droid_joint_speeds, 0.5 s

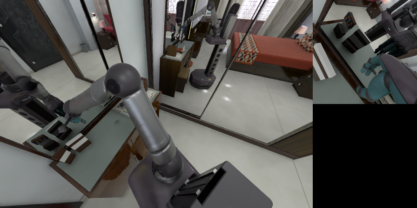R joints -7 35 28 92 -46 22 18, 589 271 197, 14 -17 -98, 75 66 -1, 34, tips 15 22 124, 23 71 126, 6 72 125, -10 40 66, -22 39 59. Torso joints 670. Base. Head -38 48. Camera 5 107 775, 53 -41 -75, -61 -79 0

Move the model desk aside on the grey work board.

[-0.52, 0.05, -0.12, -0.11, -0.13, 0.13, 0.44, 0.64, 0.000, 0.000, 0.000, 0.000, 0.000, 0.000, 0.000, 0.000, 0.000, 0.000, 0.000, 0.000, 0.000, 0.000, 0.000, -0.001, 0.000, 0.000, 0.000, 0.00, 0.00]
